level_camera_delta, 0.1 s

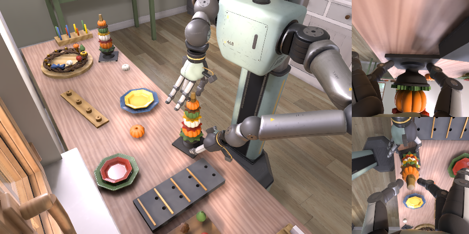R 59 571 730, -2 100 0, -76 -1 -65, 30, tips 0 -25 145, 23 99 132, 0 23 146, -23 100 132. L 94 811 701, -44 76 48, -73 0 -68, 72, tips 0 46 145, 23 -102 129, 0 -44 147, -23 -103 129. Base. Camera 839, -1 68 73, 100 1 0

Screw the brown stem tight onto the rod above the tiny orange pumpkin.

R498501499500500500501t500500500i500503497m500500500r500504496 L501513501499499498506t500504501i500500500m500498501r500501500 B500500500
